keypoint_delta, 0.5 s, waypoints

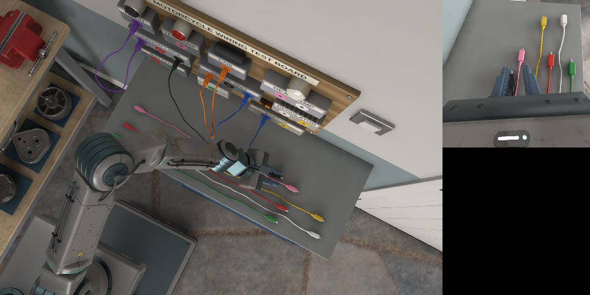R 166 1275 109, 72 66 -20, -25 -1 -97, 23. Base. Camera 1335, 0 99 16, 100 0 0

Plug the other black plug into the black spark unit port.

R503502510500501501500501501 B500500500
